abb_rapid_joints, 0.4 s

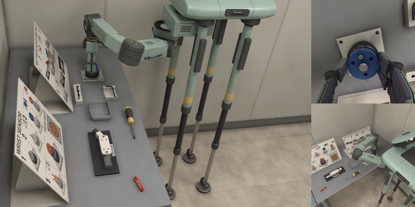R joints -53 106 82 130 72 86 118, 574 -92 72, 0 0 -100, 26 97 0, 56. Torso joints 588. Base. Camera 815 1570 1075, -28 -76 -59, -96 27 11
MoveAbsJ [-52.7,106.3,81.6,129.5,72.2,85.8,117.7], vmax, fine, tool0;
g_MoveTo 56.5;
Set_torso [588.0];
Set_base [0.0,0.0,0.0];

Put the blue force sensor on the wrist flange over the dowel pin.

g_MoveTo 77.7;
Set_base [-0.1,0.1,0.0];
